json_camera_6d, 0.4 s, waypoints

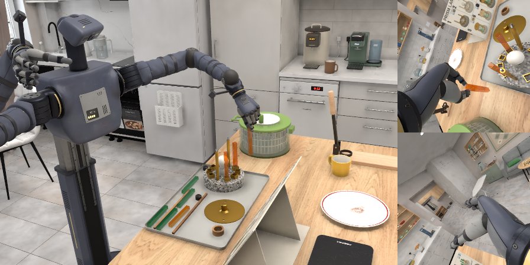R -356 -161 977, 93 22 -31, -37 35 -86, 96, tips 15 -12 123, 21 106 124, 4 106 125, -13 107 122, -28 104 102. L 212 -20 1675, 29 84 46, -39 -34 86, 3, tips 15 -34 125, 16 -60 126, 6 -44 66, -10 -42 58, -22 -41 53. Camera 866, -6 -92 -40
{"right": {"position": [-0.356, -0.161, 0.977], "rotation": [0.083, -0.912, -0.401, -0.369, 0.345, -0.863], "gripper": 0.096, "thumb": [0.015, -0.012, 0.123], "index": [0.021, 0.106, 0.124], "middle": [0.004, 0.106, 0.125], "ring": [-0.013, 0.107, 0.122], "little": [-0.028, 0.104, 0.102]}, "left": {"position": [0.212, -0.020, 1.675], "rotation": [-0.877, 0.426, -0.225, -0.385, -0.341, 0.857], "gripper": 0.003, "thumb": [0.015, -0.034, 0.125], "index": [0.016, -0.060, 0.126], "middle": [0.006, -0.044, 0.066], "ring": [-0.010, -0.042, 0.058], "little": [-0.022, -0.041, 0.053]}}

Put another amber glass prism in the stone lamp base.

{"right": {"position": [-0.355, -0.161, 0.976], "rotation": [0.083, -0.912, -0.402, -0.370, 0.346, -0.862], "gripper": 0.096, "thumb": [0.015, -0.012, 0.123], "index": [0.021, 0.106, 0.124], "middle": [0.004, 0.106, 0.125], "ring": [-0.013, 0.107, 0.122], "little": [-0.028, 0.104, 0.102]}, "left": {"position": [0.098, -0.016, 1.681], "rotation": [-0.945, 0.328, -0.022, -0.154, -0.383, 0.911], "gripper": 0.000, "thumb": [0.016, -0.041, 0.123], "index": [0.017, -0.053, 0.124], "middle": [0.006, -0.044, 0.066], "ring": [-0.011, -0.042, 0.058], "little": [-0.021, -0.041, 0.054]}}
